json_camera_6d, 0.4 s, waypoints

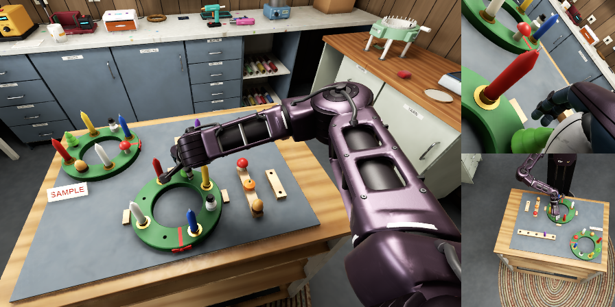R -128 42 609, 2 61 79, -57 -65 51, 51, tips 13 7 105, 20 70 105, 5 72 105, -9 35 50, -19 34 46. Base. Head -20 46. Camera 1401, 0 -69 -72
{"arm": {"position": [-0.128, 0.042, 0.609], "rotation": [-0.825, 0.455, -0.336, -0.566, -0.647, 0.512], "gripper": 0.051, "thumb": [0.013, 0.007, 0.105], "index": [0.020, 0.070, 0.105], "middle": [0.005, 0.072, 0.105], "ring": [-0.009, 0.035, 0.050], "little": [-0.019, 0.034, 0.046]}, "base": [0.000, 0.000, 0.000], "head": [-0.341, 0.803]}

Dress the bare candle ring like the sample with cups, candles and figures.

{"arm": {"position": [-0.115, 0.005, 0.586], "rotation": [-0.839, 0.435, -0.326, -0.543, -0.654, 0.527], "gripper": 0.054, "thumb": [0.013, 0.006, 0.105], "index": [0.020, 0.073, 0.105], "middle": [0.005, 0.073, 0.105], "ring": [-0.009, 0.034, 0.054], "little": [-0.019, 0.034, 0.048]}, "base": [0.000, 0.000, 0.000], "head": [-0.340, 0.803]}
